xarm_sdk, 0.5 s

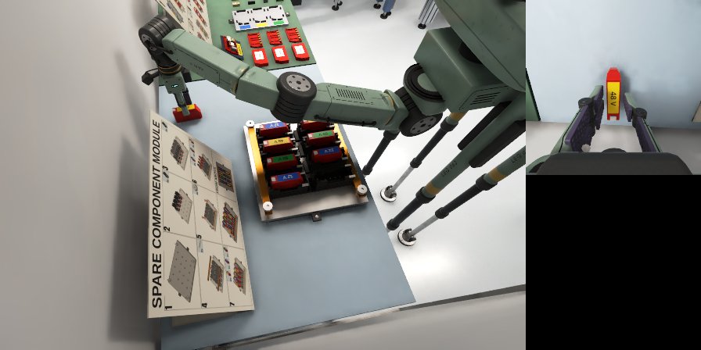R 864 -219 922, 0 0 -100, -6 100 0, 32. Base. Camera 726 454 1596, -8 -48 -87, -98 19 -2
arm.set_servo_cartesian([864.4, -219.3, 921.6, 179.9, 0.0, -176.8])
arm.set_gripper_position(228)
base.move(0.0, 0.0, 0.0)

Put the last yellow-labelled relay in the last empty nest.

arm.set_servo_cartesian([863.6, -219.3, 904.8, 179.9, 0.0, -176.8])
arm.set_gripper_position(93)
